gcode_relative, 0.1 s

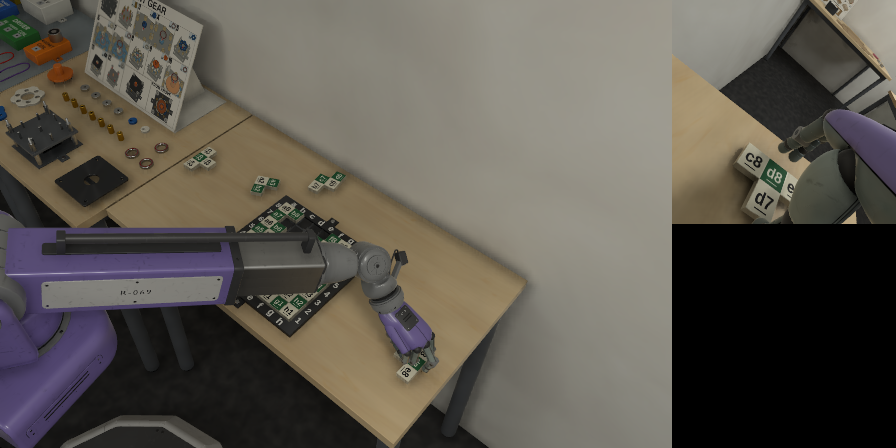R 457 -521 836, -1 -2 -100, -21 -98 2, 69, tips 15 6 122, 24 90 123, 7 89 123, -9 31 78, -18 32 70. Base. Camera -172 -684 1907, 59 32 -74, 50 -87 2

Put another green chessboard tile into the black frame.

G91 G1 X-0.4 Y-0.5 Z-3.9 A0.0 B-0.2 C0.0 S68.7
